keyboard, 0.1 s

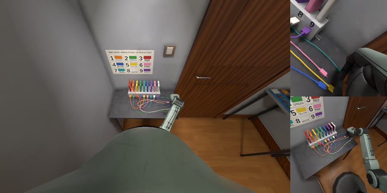R 277 837 509, 17 99 4, 13 -6 99, 6, tips 23 39 128, 24 75 130, 8 52 89, -13 48 79. Base. Camera 1644, 0 82 58, 100 0 0

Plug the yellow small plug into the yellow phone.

> f4 j3
